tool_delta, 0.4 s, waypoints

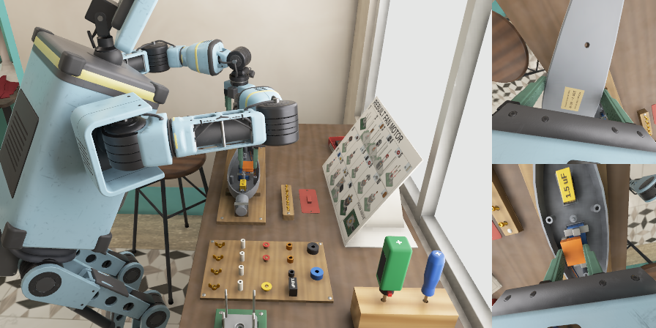R 5 663 1164, 0 100 -2, -100 0 3, 34. L -25 590 1399, 0 100 0, 73 0 -68, 100. Base. Camera 716, 0 49 87, 100 0 0

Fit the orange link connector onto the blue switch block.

R500500508500500500491 L500500499500500500490 B500500500
